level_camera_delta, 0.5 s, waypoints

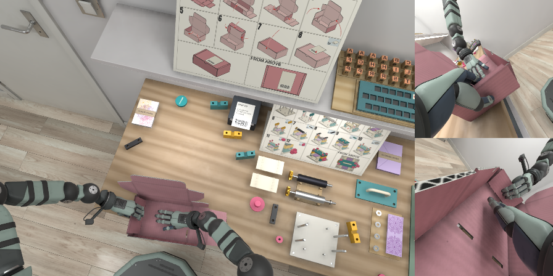R -131 1221 102, -12 99 3, -98 -12 17, 25, tips 47 87 63, 22 121 81, 4 130 84, -15 122 81. L -294 1164 117, 21 94 -26, -97 24 10, 19, tips 12 -27 103, 16 -57 105, 3 -59 105, -10 -60 102. Base. Camera 1980, -1 94 35, 100 1 0

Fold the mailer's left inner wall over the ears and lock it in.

R506510497497501493485t500500500i500499502m500472521r500498503 L496496500500500500484t508465482i500527489m501514495r500509498 B500500500
